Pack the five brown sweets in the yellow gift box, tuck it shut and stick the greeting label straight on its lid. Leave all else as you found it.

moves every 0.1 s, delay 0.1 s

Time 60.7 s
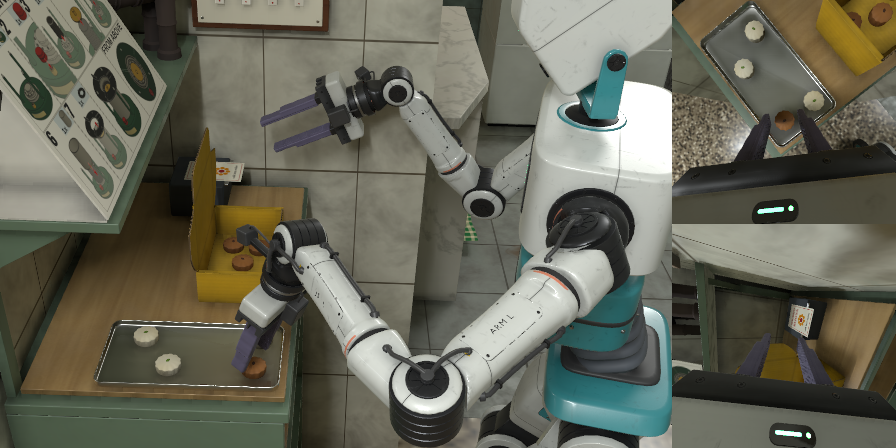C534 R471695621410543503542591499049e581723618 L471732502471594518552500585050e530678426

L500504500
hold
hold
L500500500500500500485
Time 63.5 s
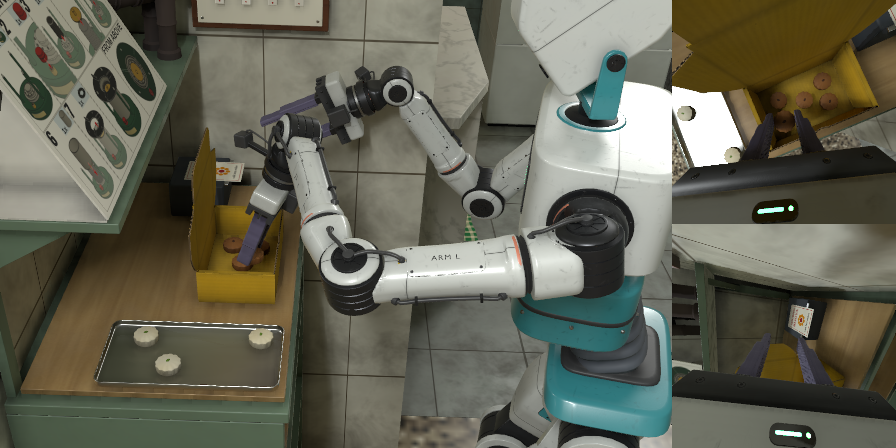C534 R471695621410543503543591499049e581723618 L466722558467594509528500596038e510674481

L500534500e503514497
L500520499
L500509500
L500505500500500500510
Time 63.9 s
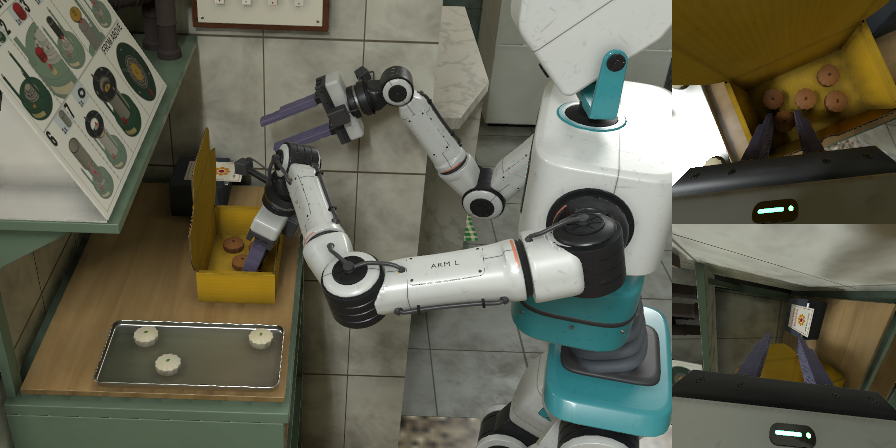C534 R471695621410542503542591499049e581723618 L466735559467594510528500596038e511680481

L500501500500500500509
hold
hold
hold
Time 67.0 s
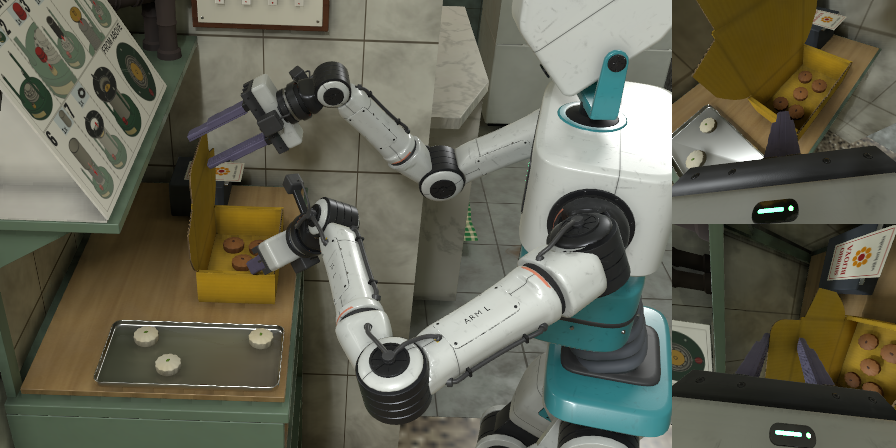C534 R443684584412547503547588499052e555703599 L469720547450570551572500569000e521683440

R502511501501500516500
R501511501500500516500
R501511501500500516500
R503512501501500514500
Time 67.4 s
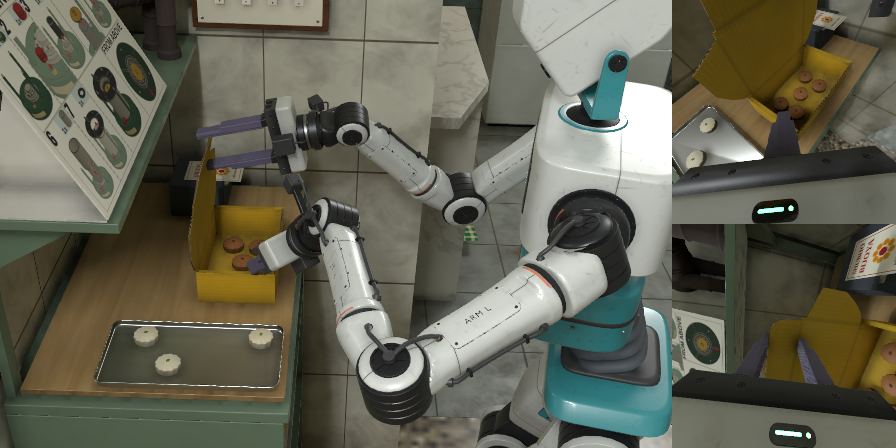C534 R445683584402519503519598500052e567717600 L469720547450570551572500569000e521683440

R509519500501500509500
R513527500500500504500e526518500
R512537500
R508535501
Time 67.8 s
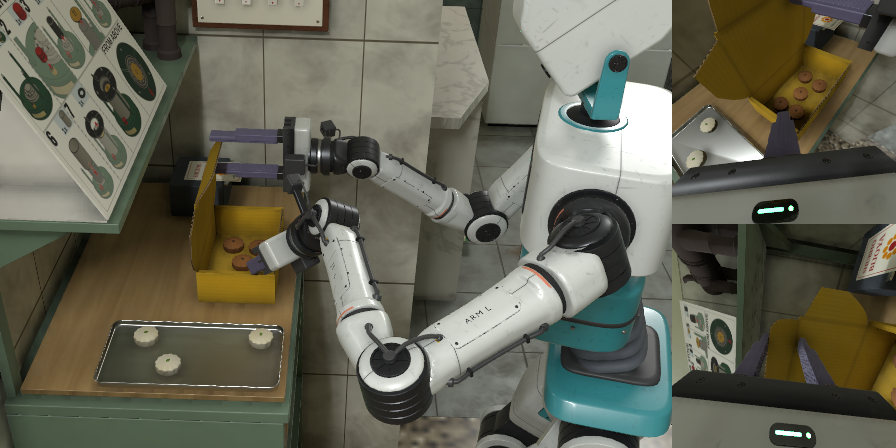C534 R449686584400500503500600500052e578726599 L469720547450570551572501569000e521683440

R502508501
R499483501
R506475500
R517480500
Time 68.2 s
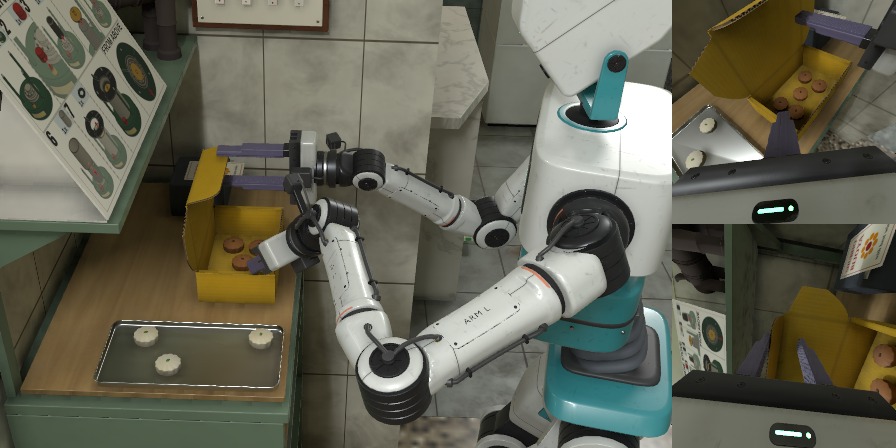C534 R451690584400502503502600500050e581728599 L469720547451570551572500569000e521683440

R529487499e513506506
R533493498e519509506
R522498498
R507500499
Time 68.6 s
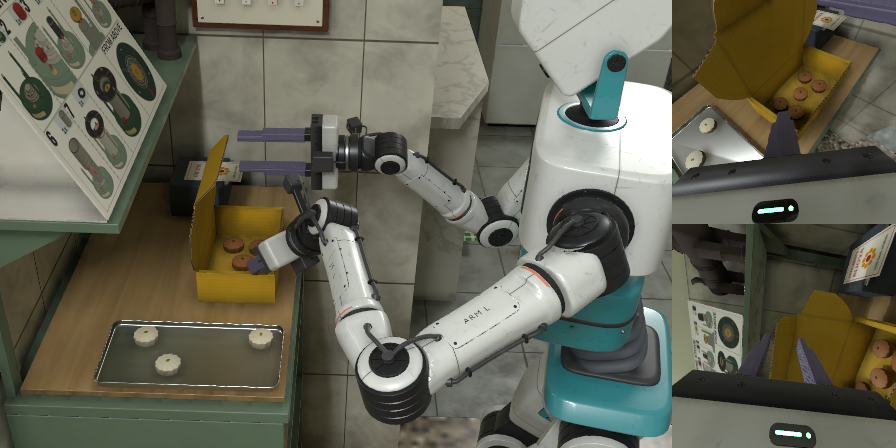C534 R463683584400502503502600500049e585730601 L469720547451570551572500569000e521683440

hold
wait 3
R499501500
hold
hold
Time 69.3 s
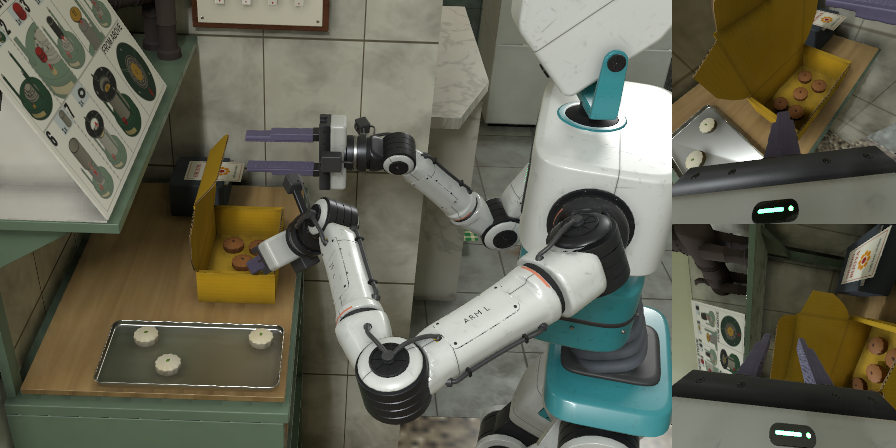C534 R464683584400502503502600500049e586730601 L469720547451570551572500569000e521683440

R499500500
hold
R498502503500500499487 L499502498
R490508519500499495500 L493486491501496501500
R482514537501497491471 L484468482502492504500
R480515545500496489500 L474462478504487508500
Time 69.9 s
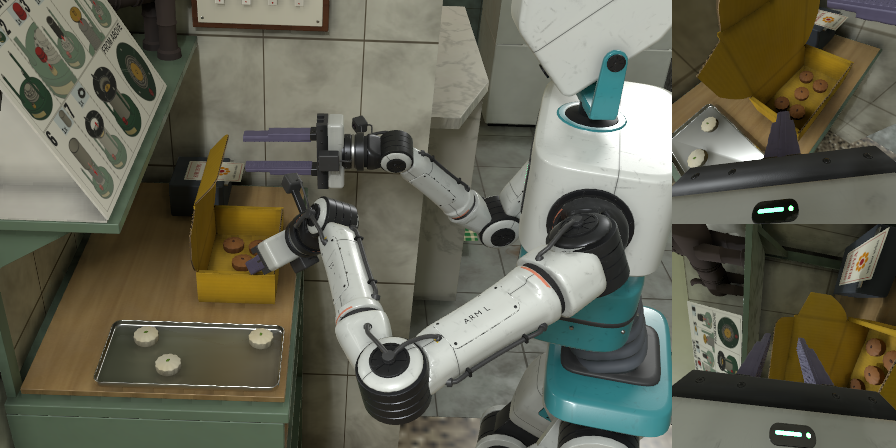C534 R462685587400505502505600500046e585729604 L468718545449570551571500571000e522682439

R481516546500497488483 L466468476506482510500
R479517544500497487500e487474540 L462473473507479511500
R477517542500497488495 L460477475507479511500
R470519531500497489500 L455487484506481511500
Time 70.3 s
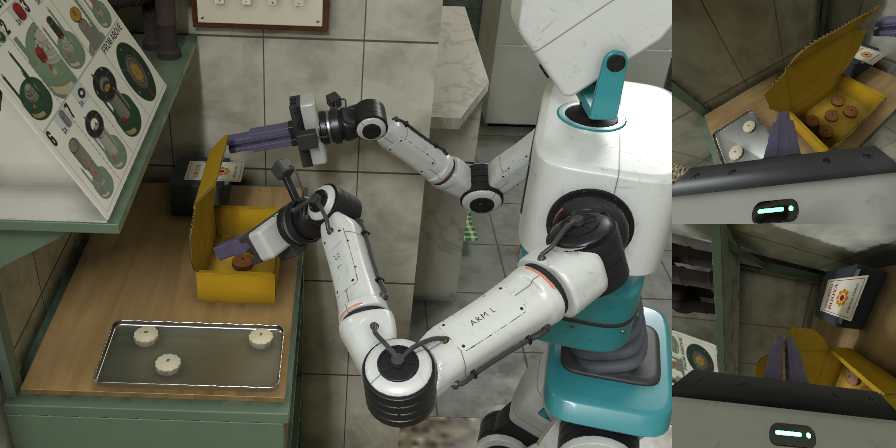C534 R452692607403523497523597501005e578720622 L455703534429558540551502586000e523680436

R461522517500497490500 L451500494505483509500e491511523
R455523505500498491500 L451512502504486508500e490513529
R458522499500499493500 L455516506503489507500
R475513497500499496500 L474512505
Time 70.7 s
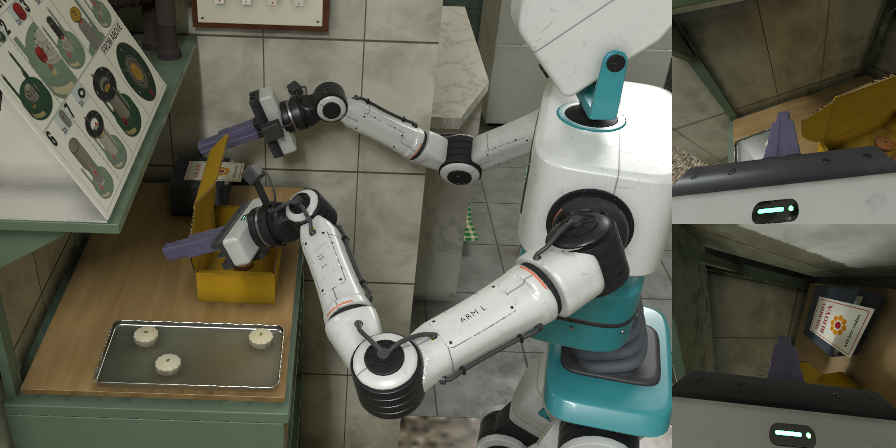C534 R436701616408538494538593503000e567707625 L434701529413544523526501596000e519684445

R492505498 L492504503
R500500498 L500500501500500501500
hold
hold
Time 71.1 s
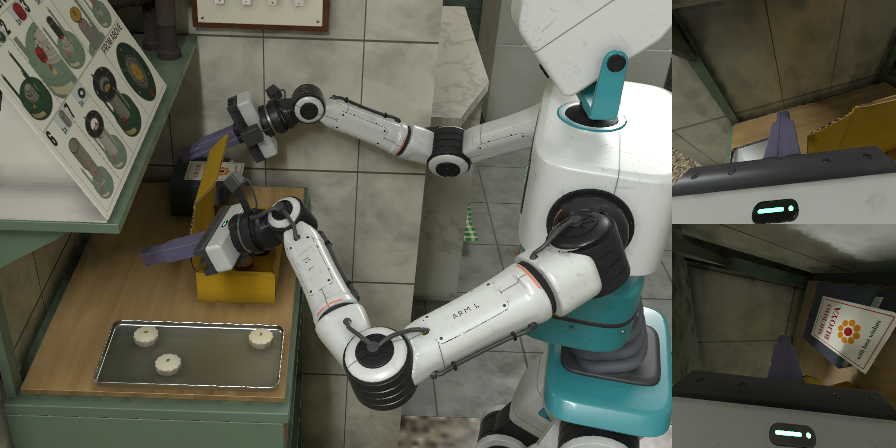C534 R430704615409541493541591503000e562702623 L427704531411540519521501598000e518687450

hold
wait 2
R500500499
hold
hold
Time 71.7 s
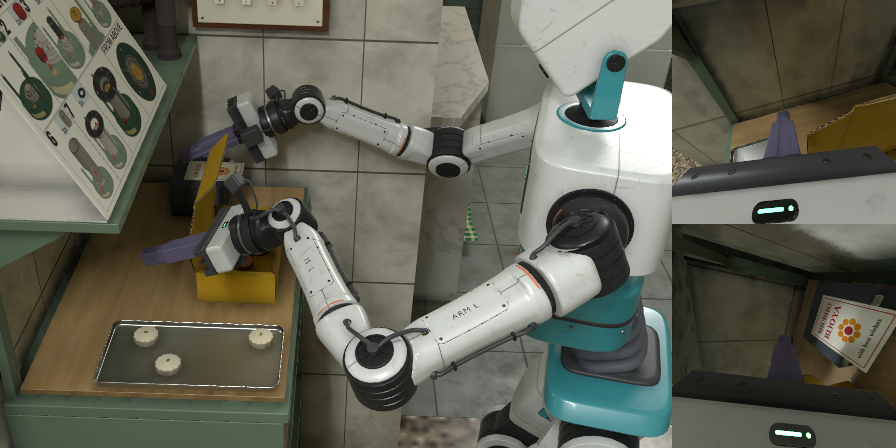C534 R430705615409541493541591503000e562703622 L427705531411540519521501598000e518687450

hold
R500500494 L502500506
R502500488 L504500512
R507500489500501500500 L509500511
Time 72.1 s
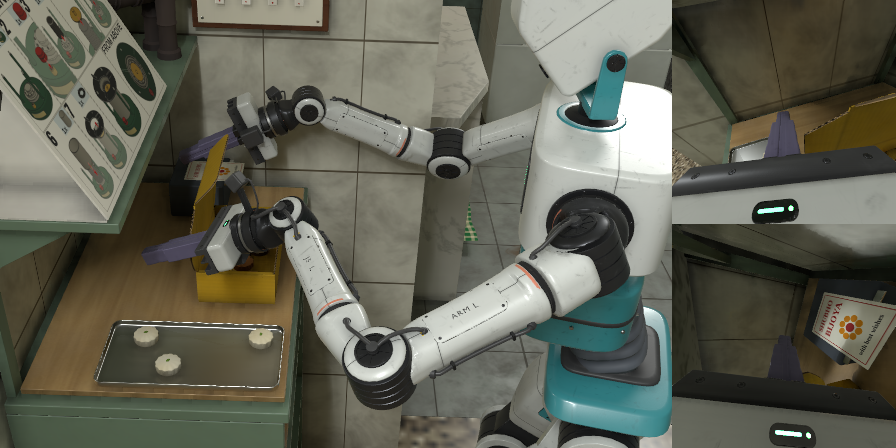C534 R430704613409541493541591503000e561703622 L428705532411540519522501598000e518687450

R513501494500502500500 L514500506
R518501492500502500500 L519500507
R520501489500502500500 L522500510
R518500484500502500500 L521500515
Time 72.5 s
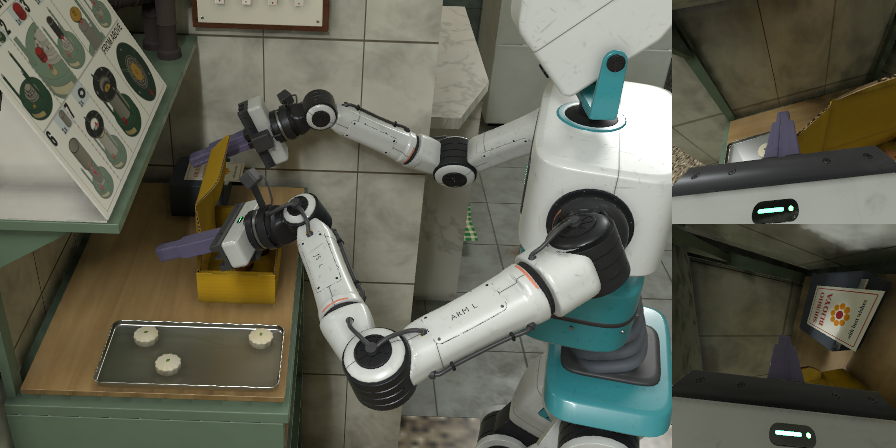C534 R436705611409541496541591502000e565707621 L434705535411540519521501598000e518689451

R515500481500503500500e508511494 L518500519
R511501480500503501500 L514501519
R507502480500502501500 L511502519500499501500e496502517
R504503482500501503500 L507503517500499503500
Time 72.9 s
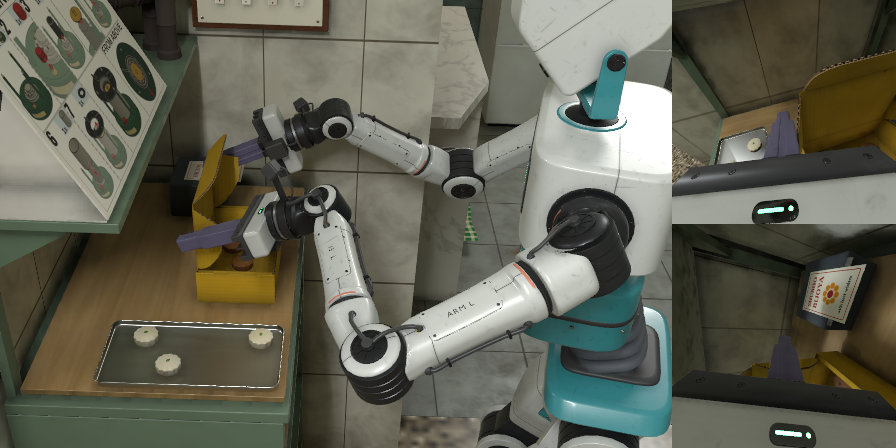C534 R443705603408540499540592501000e569713619 L441705542410540519522501598000e518691456

R502504485500501505500 L504503512500500506500
R504503491501500511500 L506503507501500511500
R508502494501500516500 L509503503501500516500
R511504494501499518500 L513504503501501518500
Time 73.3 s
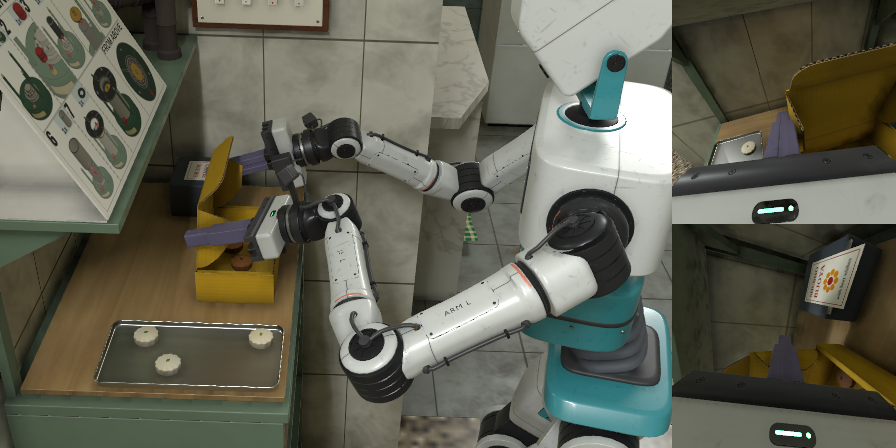C534 R445705600404528500528596501000e573718616 L443705546406527518520503598000e518694460

R512505494501498517500 L514506503500501517500
R515509493501497511500 L517509503499502511500
R517512493502494505500 L519512503499503505500e506507495
R515514491504489502500 L518514504498506501500
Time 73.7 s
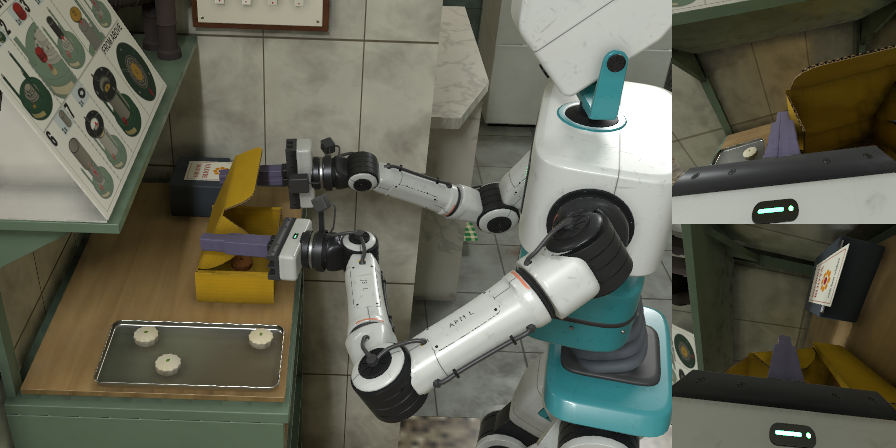C534 R451707599400506499506600502000e586728612 L449707545402506519519507598000e522701458

R513515490506484500500 L517516505497508499500
R511517489506483498500 L516519506497508498500
R510517490505486498500 L514519506497508498500
R506513492503492499500 L509515506
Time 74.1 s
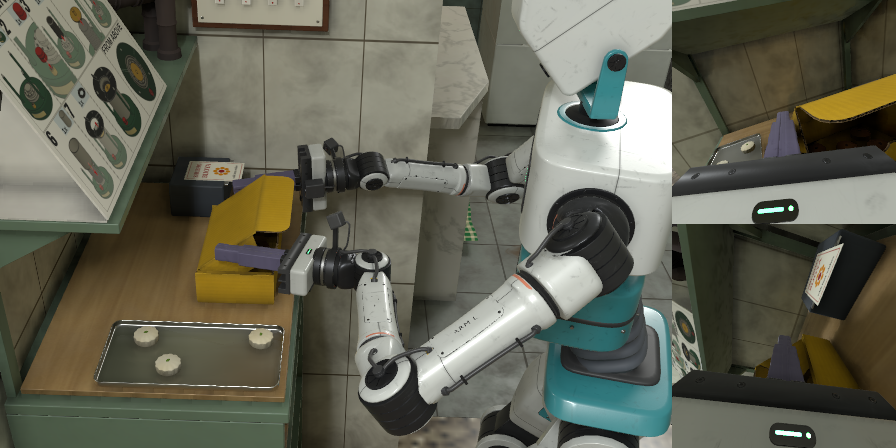C534 R456712598402506479504599512000e593723631 L455712545404505526527511596000e525702453

R502506493 L505508506
hold
R500502494499498499500
hold
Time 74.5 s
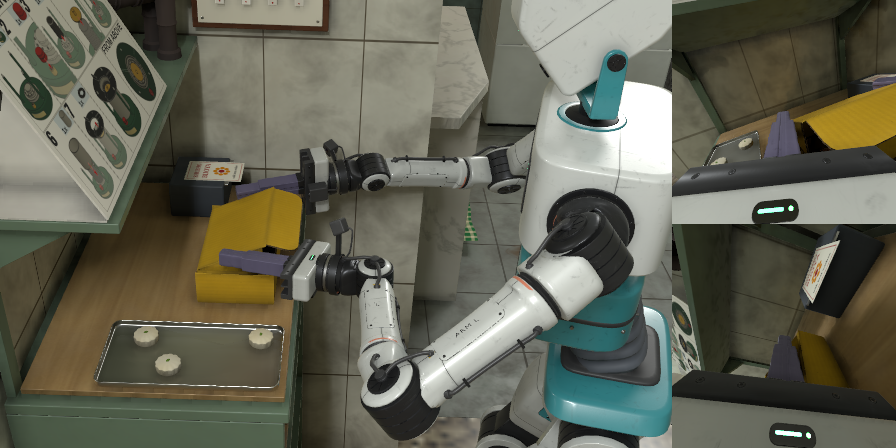C534 R457714598403507476503599514000e594720636 L456714545404506528529512595000e526702452

hold
R496497493 L499499506
R492493493 L495495506
R491490493 L493491506
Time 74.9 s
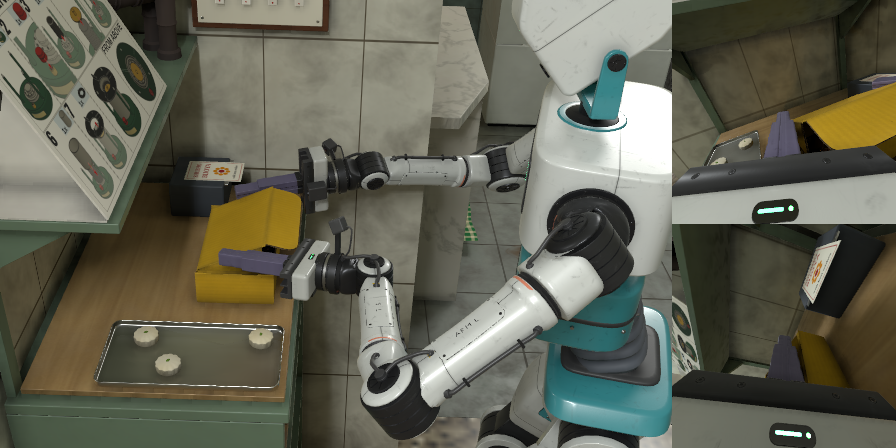C534 R456714598403508476504599514000e593719637 L455713545404507528529512595000e525702452

R493488494 L494490504
R497485503499499500500 L494490496501502498500e497490492
R503480512499500500500 L491492488503502496514e498486484
R516470512e510487521 L486497483504503488500
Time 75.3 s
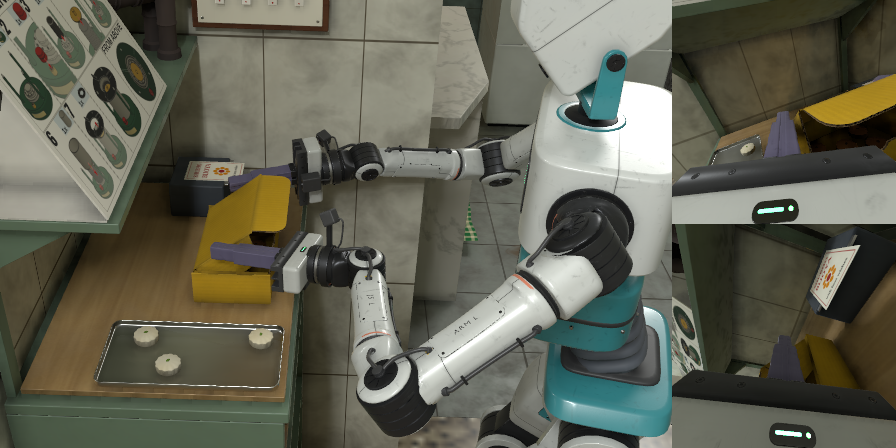C534 R454709599403508476505599513000e590716638 L452710544405509529530510595000e524699450

R529462505e517488522 L484501487506505480524
R534458501e519489520 L485502492507506477500
R534458500e517487518 L486504496507507476505
R534458496499500499500e513486517 L488506501506507476500
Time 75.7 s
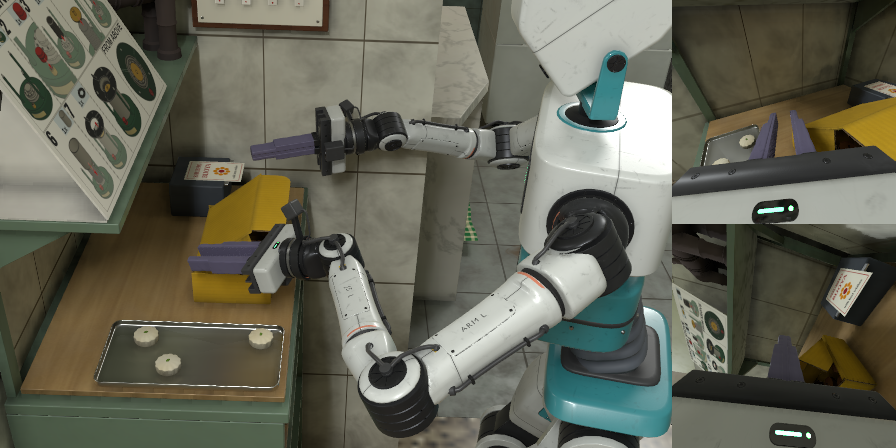C534 R467692602403508476505599513000e596711647 L446710539413532538537491592029e523690441

R531461489500500498513 L490506505506507476500
R520474472500499494500 L492507510507507476500
R507488456500499489524 L494508513507507476500
R499498447500500487500e448496476 L495509516507507476500
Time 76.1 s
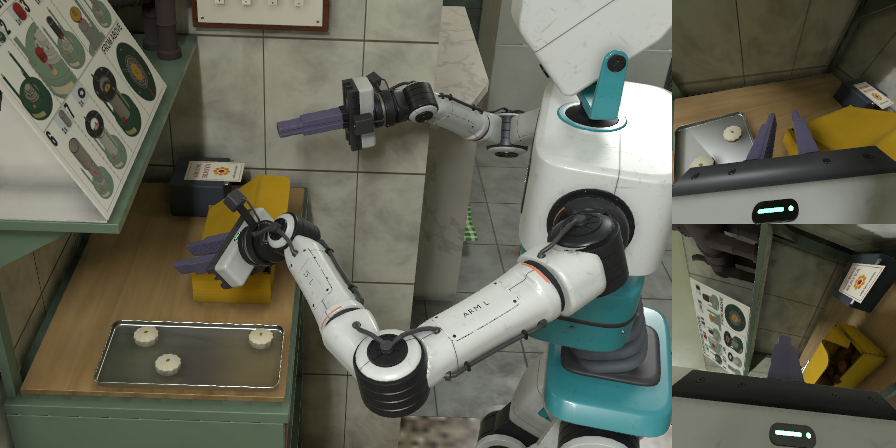C534 R478678593404514476512599513000e596707651 L441713542433554551539467586029e520680440

R496502445500500486530 L495508518507506476500
R496504445500499486500 L496511522507506476500
R495504446500499486511 L496517526507507476500
R495504446500499486500e453482459 L497525531506507479500
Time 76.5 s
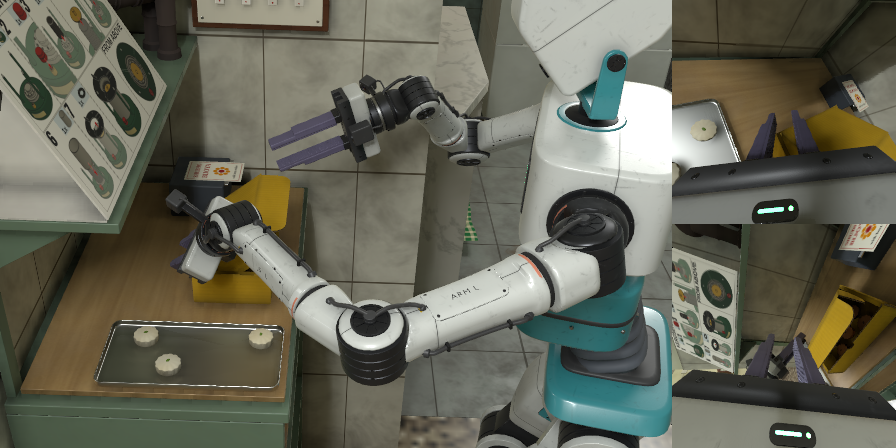C534 R477679572408532475529595513036e573704637 L438716549457566562532447579029e515675449

R497504449500499487500e461480461 L499529532505505483500
R499502469500500492500 L500520521503502490500
R500500489
hold
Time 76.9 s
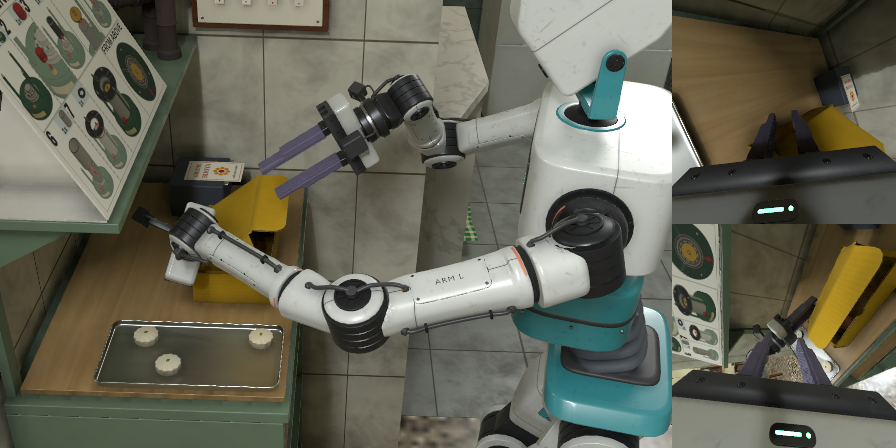C534 R476680552415548476545588514047e557697621 L437726561480568570523434571029e511680468

hold
hold
hold
R500500501
R500501502
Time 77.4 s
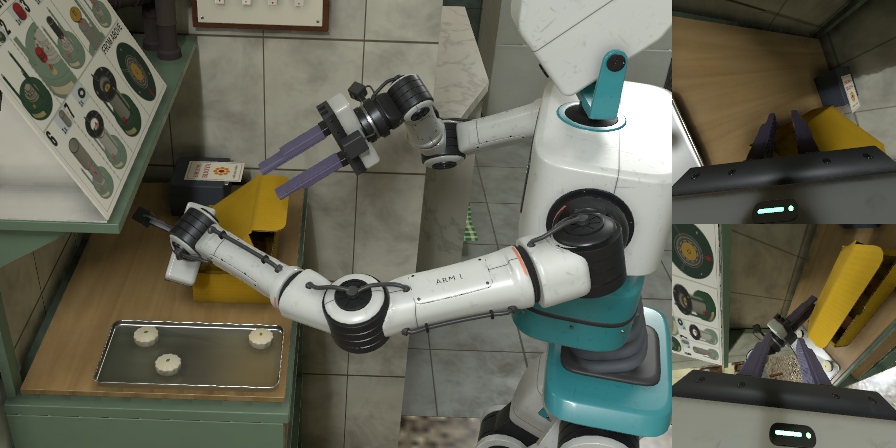C534 R476680552415547475545588514047e557697620 L437726561479568570523434571029e511680468

L500501500
hold
L500500500
hold
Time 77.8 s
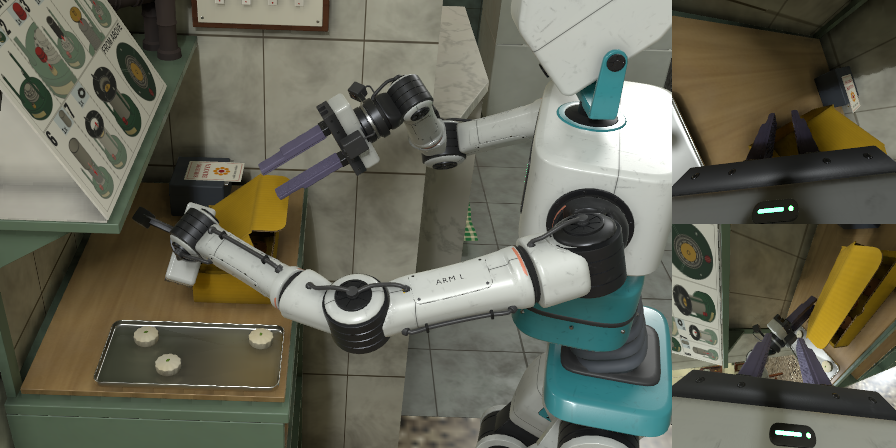C534 R476680552415547475545588514047e557697621 L437726561479568570523434571029e511680468

R499510500501500497500 L502501500
R497529500502499491500 L505503500
R496538500503499489500 L505504499
R498533500502500492500e503506500
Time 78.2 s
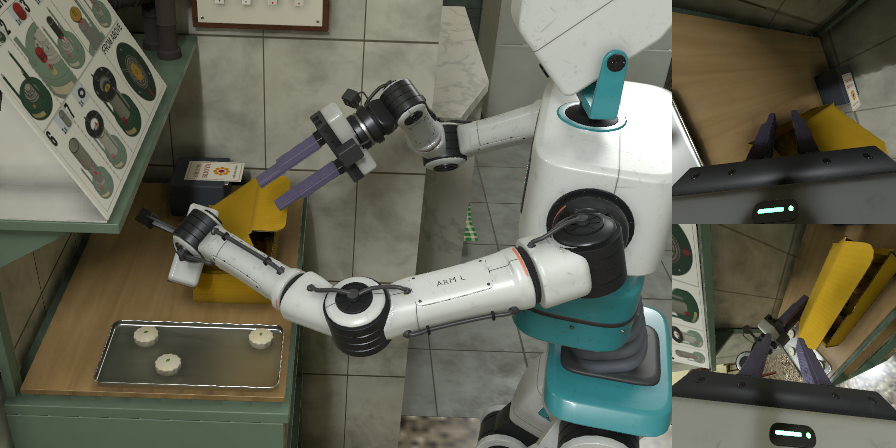C534 R475689552420555476553584516047e558698620 L438727561479568570523434571029e511680467

R499525500e505507502
R496520500
R492518501
R489516501
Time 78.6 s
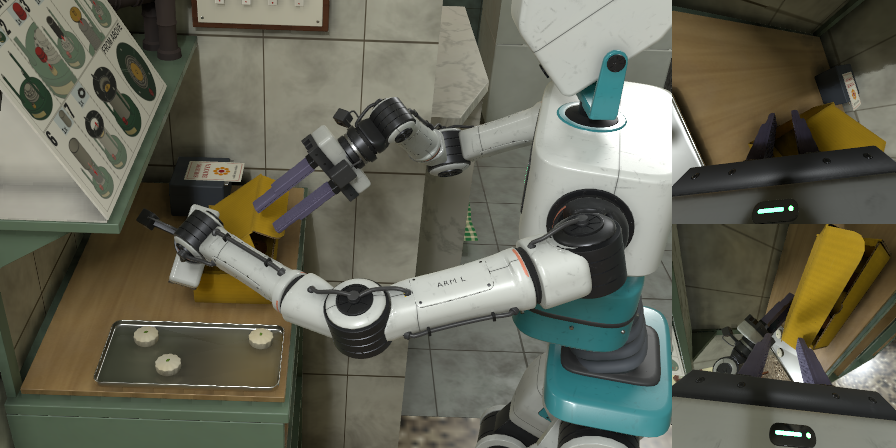C534 R474699552423559477556581517047e560701620 L439727561479568570523434572029e512681467

R486514501500500500487
R483511501
R487512501500500502500
R496515500499500506500
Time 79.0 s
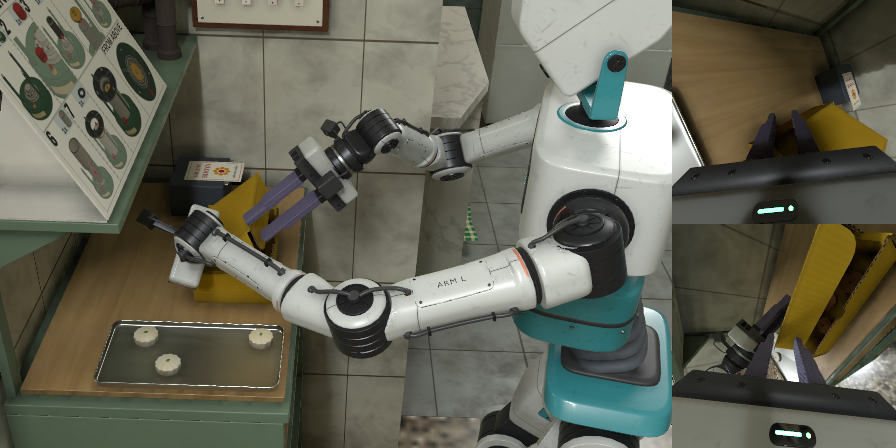C534 R469704552423559477557580517037e560703619 L439727561479568570523434572029e512681467

R503520502498500507500
R506520502498500506500e521518509
R507519502499500506500e519515508
R507518501499500505500
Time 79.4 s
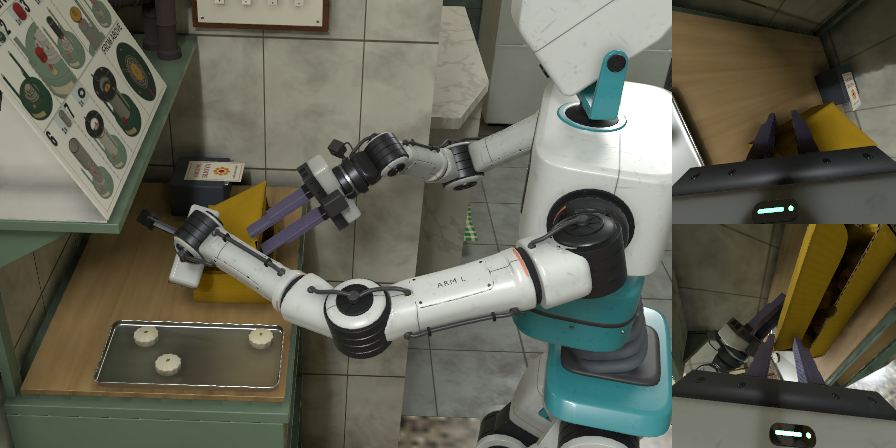C534 R471711552418551475549586515035e567710622 L439727561479568570523434571029e512681467

R505514501499500503500
hold
R500502501
hold
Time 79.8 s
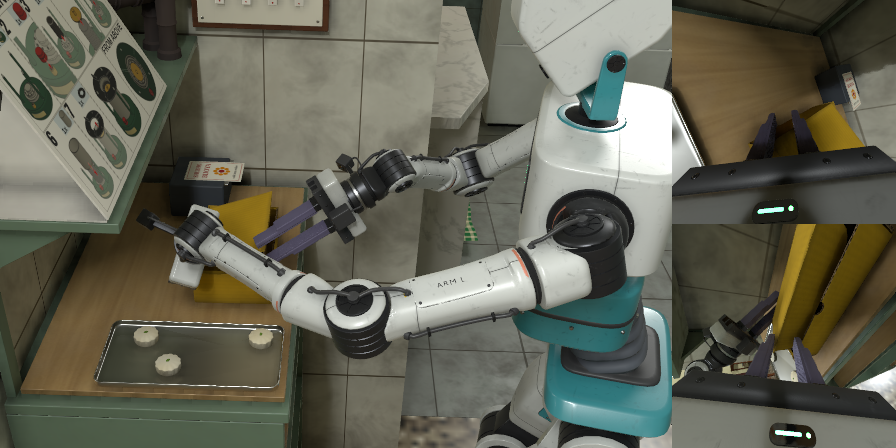C534 R473716552416547474545588514035e573714623 L439727561479568570523434571029e512681467

hold
R515495514 L503481490497504505479
R529490528 L507463480493509510471
R526492540e528494536 L514462484491512514500
R513499548e530489539 L522476495490514516500
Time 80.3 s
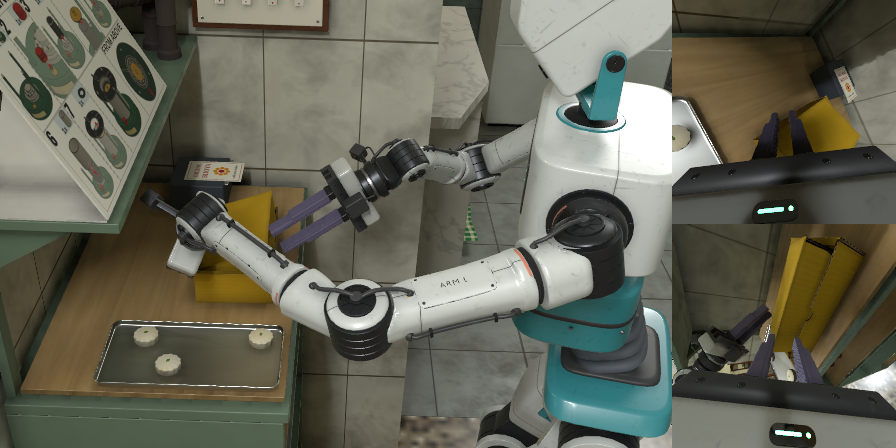C534 R479714559416548474546588514034e577715629 L440719556478570568532440573019e512677461

R506503553e532486539 L525485502489515516500
R506503553e534484536 L527487506489516516500
R505502553500501501500e534482532 L528488507489516517500
R503503553500502502500 L527489506489516517500
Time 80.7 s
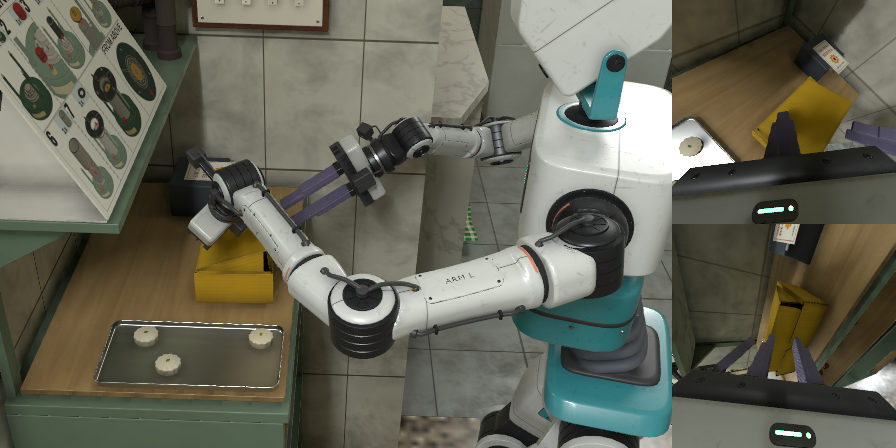C534 R483714584416547474545588514034e591709646 L452710557474576560564467569000e512670456

R496505553500504504500 L527490507489515516500
R487505553499507508495 L527493508489514515500e499487501
R478506552498512512500 L524507510492511511500e499493502
R472506549498515515492 L518521510496506506500
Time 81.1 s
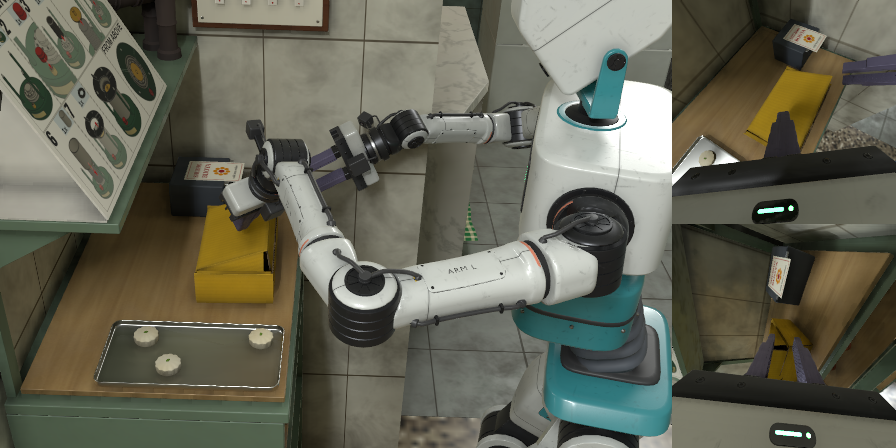C534 R479716608410539481538592509032e604704655 L464707561467578553583496556000e512665455

R468506547499516516500 L511526507
R470505544499516516500 L506523504500501500500
R483505527499511510500 L505524503
R495504509 L503521501
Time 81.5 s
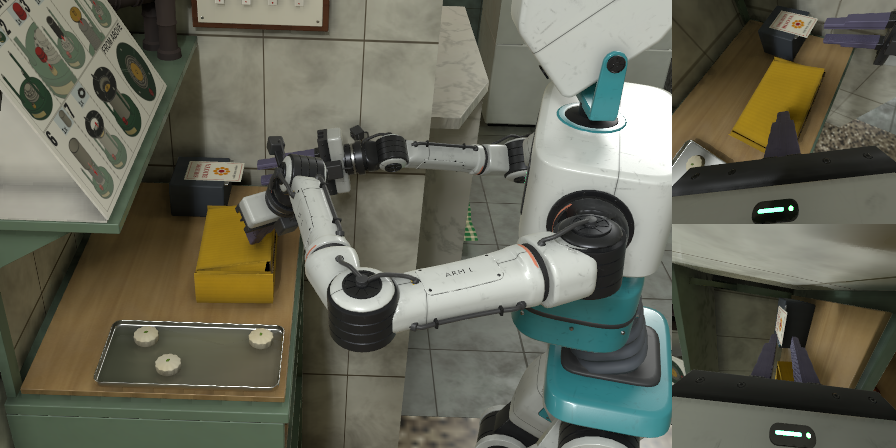C534 R466719626402518501518598500026e605718644 L468717563466578552584501553000e512668456

R499500501 L498507496
L492492491
L488482488
L489482488
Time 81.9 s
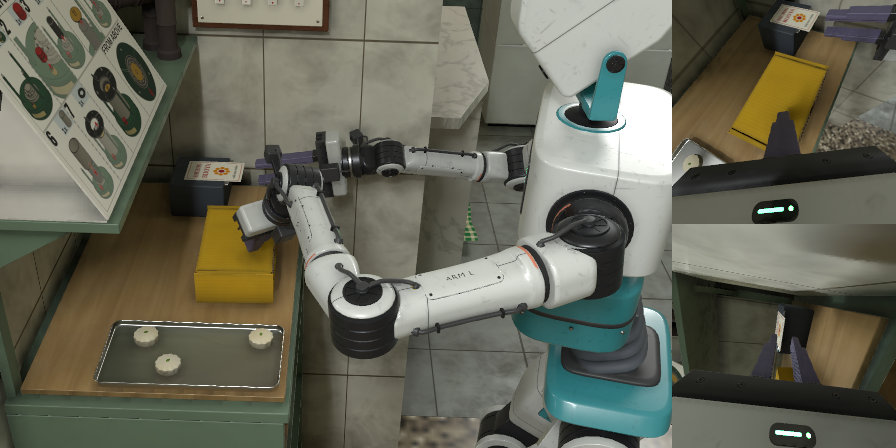C534 R465719627401516503516599500026e604720640 L467718561467579552585500553000e512670454

L492489492
L497497497
hold
hold
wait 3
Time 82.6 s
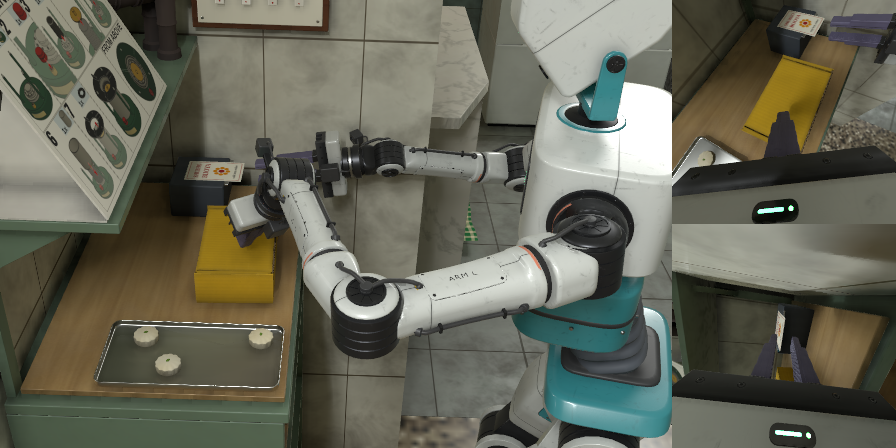C534 R465719627401516503516599500026e604721640 L464714558467579552585500553000e513668452

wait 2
Re501510486
Re501517475
R501500499e500517474 L500500500
Re498515474
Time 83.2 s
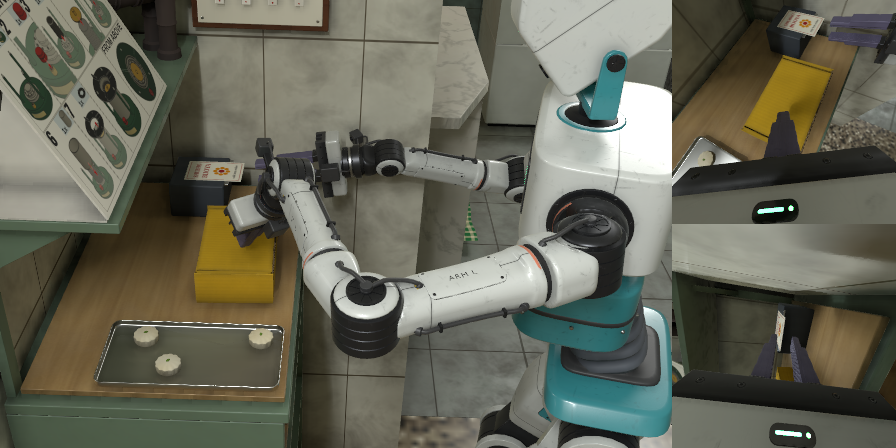C534 R465719627401517502517599500026e605724635 L464714558467579552585500553000e513667452

R500500500e497515471
Re495514469
Re494512468
R500500501e493511466
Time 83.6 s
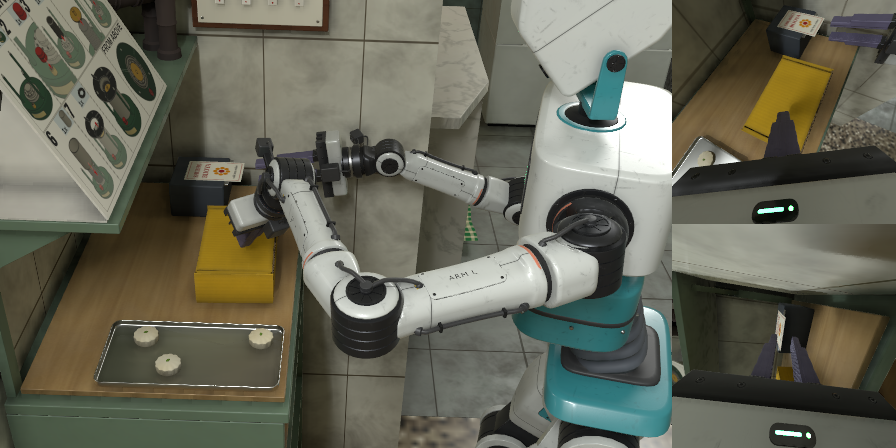C534 R465719627401517502517599499026e604731623 L464714558467579552585500553000e513667452

Re491509465
Re493506474
hold
hold
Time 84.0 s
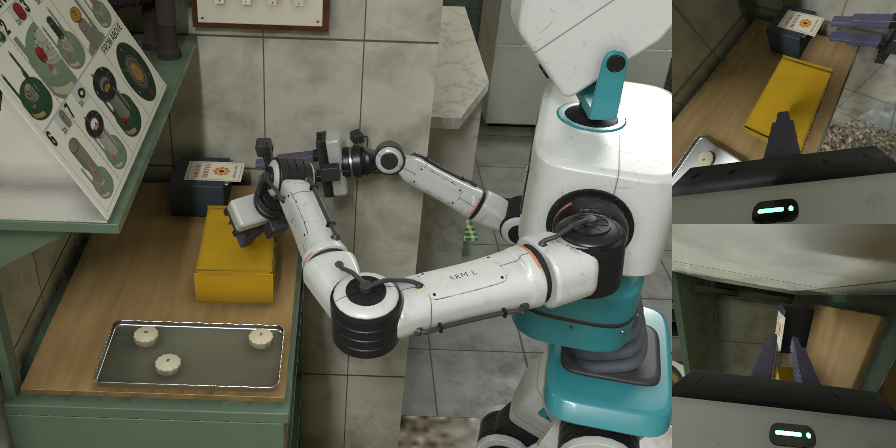C534 R465719627401516502516599499026e601734610 L464714558467579552585500553000e513667452

hold
R486499501
R473498501
R474499501
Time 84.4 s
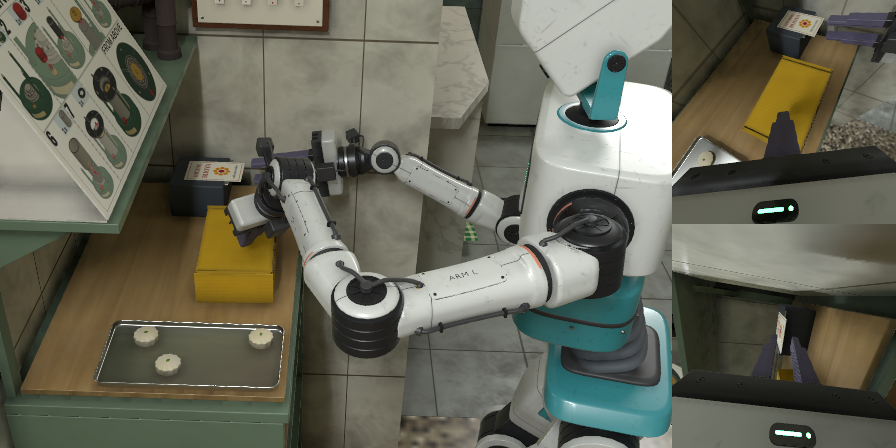C534 R461719627401516502516599500026e598734609 L464714558467579552585500553000e513667452

R482501501500501501500
R491501501
hold
hold
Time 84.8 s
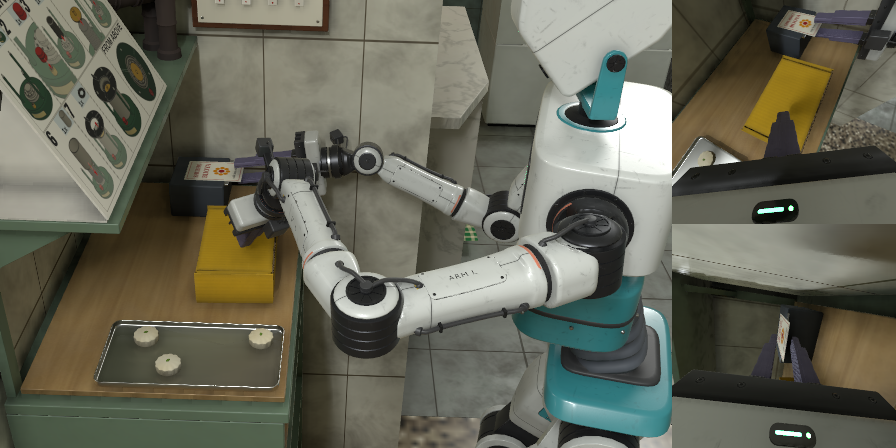C534 R454719627401516503516599499026e591731609 L464714558467579552585500553000e513667452

R500500500500500499474
R500500500
hold
hold
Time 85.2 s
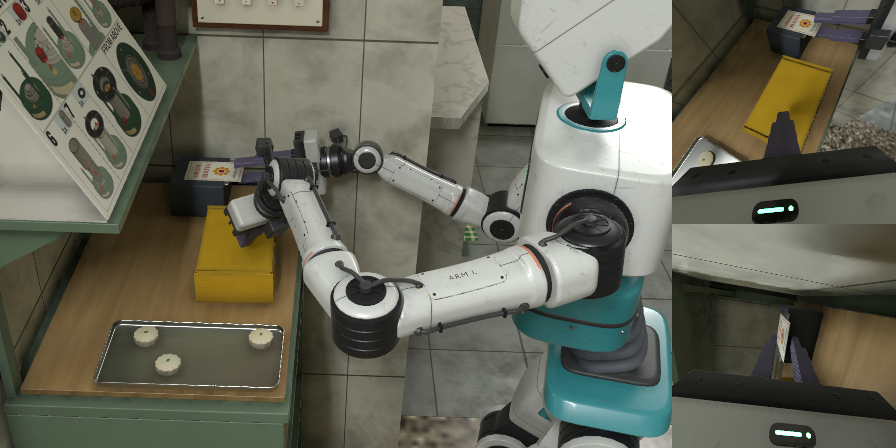C534 R454719627401516503516599500025e591731609 L464714558467579552585500553000e513667452

hold
R500501500500500500500
R500500500
R499492500
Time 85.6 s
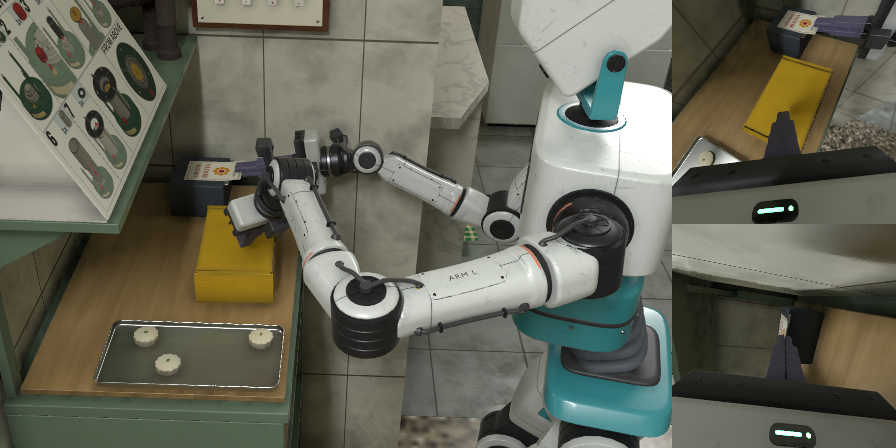C534 R454719627401516503516599500000e591731609 L464714558467579552585500553000e513667452

R497482500
R496472500
R497470500
R499480500
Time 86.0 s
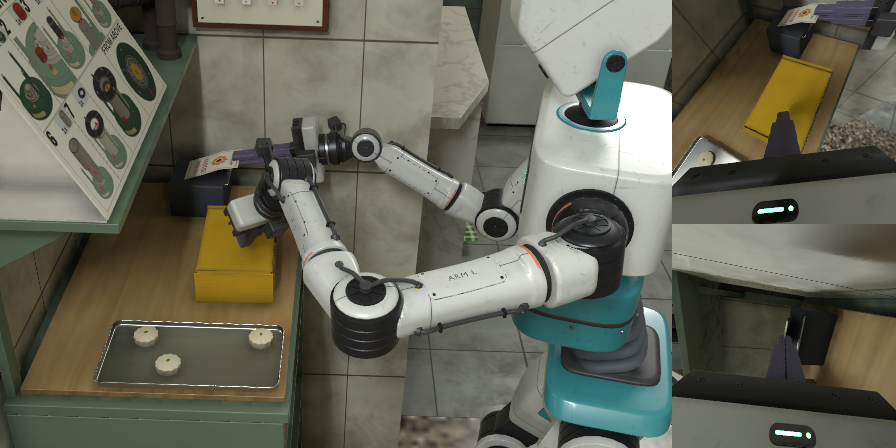C534 R453712627401516503516599499000e587730608 L464714558467579552585500553000e513667452

hold
hold
R500500500
Re502499506
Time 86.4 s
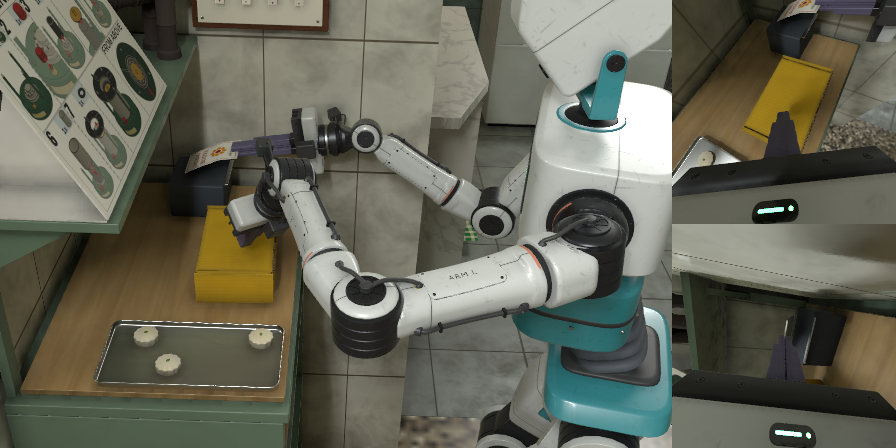C534 R453707627401516503516599500000e585729608 L464714558467579552585500553000e513667452

Re505497518
Re508495528
Re508493531
Re508491531
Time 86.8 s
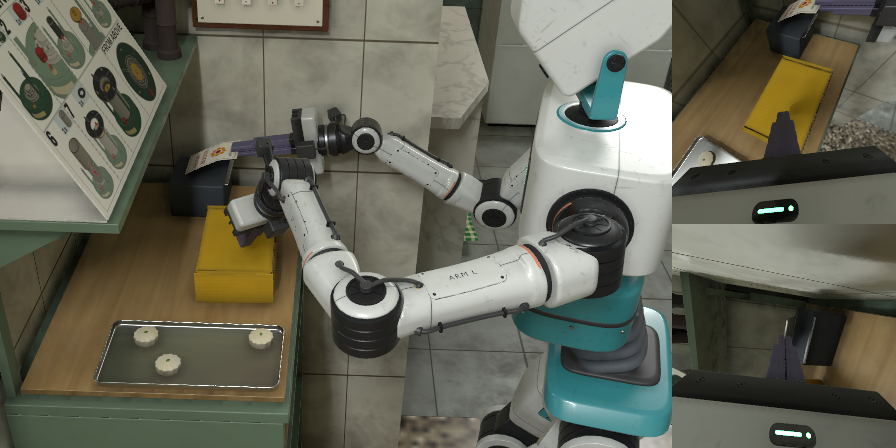C534 R453707628401516504516599500000e587727615 L464714558467579552585500553000e513667452

Re507489531
Re506487530
R503501489500499500500e505493515 L497499503
R507501469e505507491 L491497508
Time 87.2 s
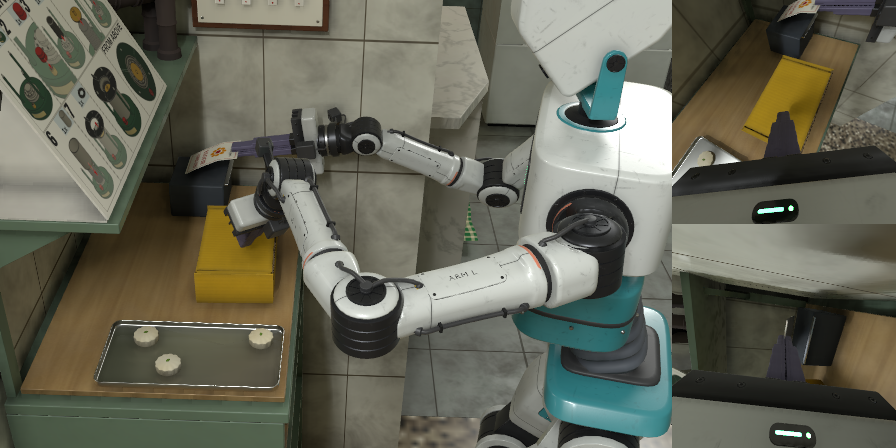C534 R453707627401516504516599500000e590723628 L464714558467579552585500553000e513667452

R511503455500498500500 L488496511
R512502452 L487495512
R512501452 L487494513500499500500
R512502452 L487494512
